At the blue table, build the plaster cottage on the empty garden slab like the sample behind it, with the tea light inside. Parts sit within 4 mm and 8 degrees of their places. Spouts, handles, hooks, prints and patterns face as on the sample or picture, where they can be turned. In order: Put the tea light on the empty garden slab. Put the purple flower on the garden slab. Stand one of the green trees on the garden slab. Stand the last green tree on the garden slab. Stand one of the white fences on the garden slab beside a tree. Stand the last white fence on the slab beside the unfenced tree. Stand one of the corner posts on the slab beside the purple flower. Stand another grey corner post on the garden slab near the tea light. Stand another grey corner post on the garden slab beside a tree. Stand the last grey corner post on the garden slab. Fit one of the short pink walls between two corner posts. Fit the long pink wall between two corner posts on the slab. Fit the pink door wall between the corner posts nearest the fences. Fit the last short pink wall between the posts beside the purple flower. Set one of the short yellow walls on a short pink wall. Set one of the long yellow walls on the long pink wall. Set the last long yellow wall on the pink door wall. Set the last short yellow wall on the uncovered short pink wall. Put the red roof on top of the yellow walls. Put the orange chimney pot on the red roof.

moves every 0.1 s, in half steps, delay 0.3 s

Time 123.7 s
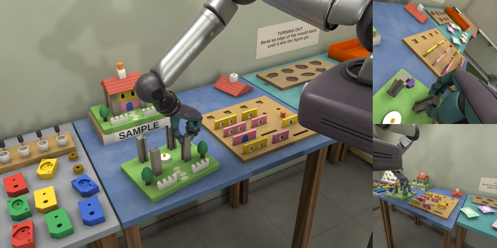C532 R493646467500600500577500563018t515529624i523562626m506562625r490542557l478542552e535542479

Rt500499500i500501500m500501500
Rt500497500i500503500m500504500
Rt500495500i500505500m500506500
Rt500492500i500509500m500509500r500498503l500500502
Rt500494500r500497504l501498505
Rt500498500r500499506l500499504
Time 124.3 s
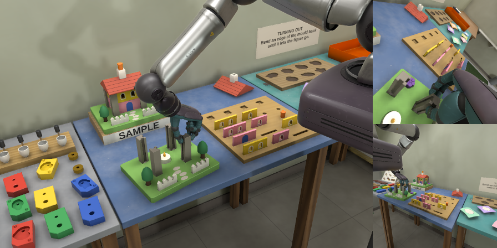C532 R493647467500600500577500563023t515527624i523564626m506564625r490542557l478542552e536542479

Ri500501500
Rr500501503l500500502
Rr500500502
R502490500r500500502
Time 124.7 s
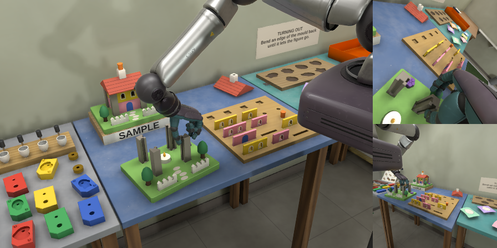C532 R493647467500600500577500563037t515520624i523572626m506572625r490540562l478540556e536542479

R504480500l500500501
R508462504500496500500
R516450510500492500500
R533450523498480498500l501499501e539456525
R551460537496470496500
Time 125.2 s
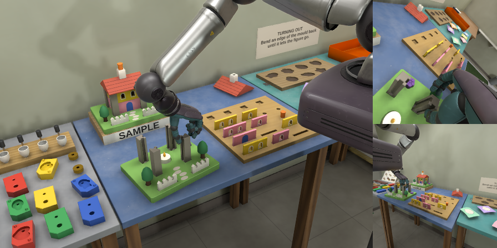C532 R493646467500600500577500563036t515521624i523572626m506572625r490540566l478540558e536541479

R565476548494460494500
R574490554494456492500
R578502556494454492500
R578510556496454490500
